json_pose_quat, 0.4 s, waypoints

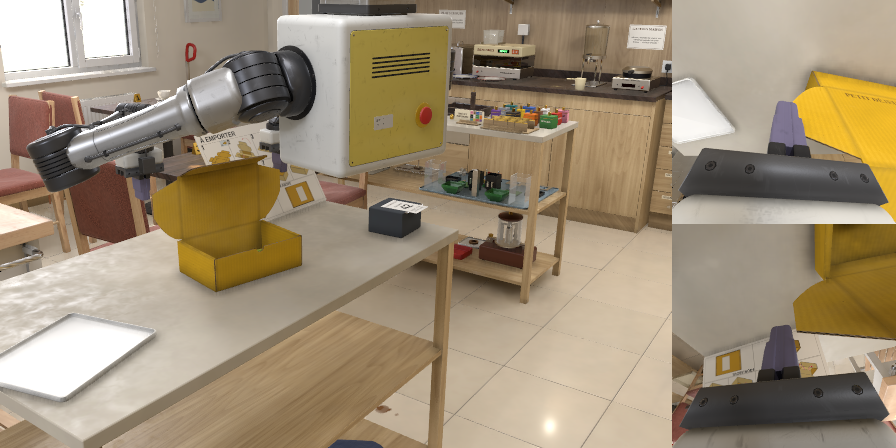R 486 -172 211, 0 0 -100, 2 100 0, 0. L 498 228 212, 0 0 -100, -3 -100 0, 0. Base. Camera -955 973 665, 69 -65 -32, -68 -73 0
{"right": {"position": [0.486, -0.172, 0.211], "rotation": [0.001, 0.012, 1.000, 0.001], "gripper": 0.000}, "left": {"position": [0.498, 0.228, 0.212], "rotation": [0.000, 1.000, -0.013, 0.000], "gripper": 0.000}, "base": [0.000, 0.000, 0.000]}

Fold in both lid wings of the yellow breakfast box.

{"right": {"position": [0.472, -0.162, 0.209]}, "left": {"position": [0.484, 0.219, 0.209]}}
